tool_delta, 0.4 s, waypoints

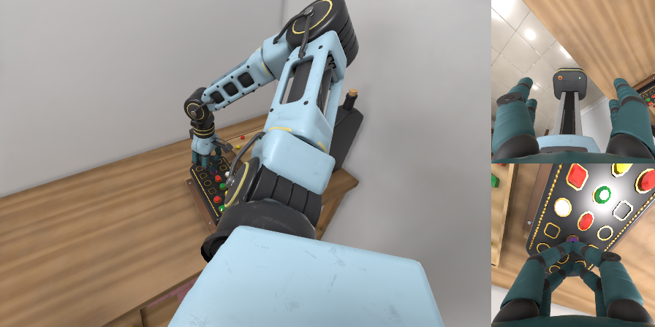R -122 483 487, -5 100 3, -50 0 -87, 0, tips 19 -6 131, 19 6 131, -19 5 131, -19 -6 131. L -376 218 39, 0 100 0, 22 0 98, 112, tips 19 66 131, 19 -66 131, -19 -66 131, -19 66 131. Base. Head -77 44. Camera 566, 0 70 71, 100 0 0

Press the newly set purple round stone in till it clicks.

R504490493500500500500t500501499i500498499m500497498r500503498 L501501500500500500500 B500500500 E501500
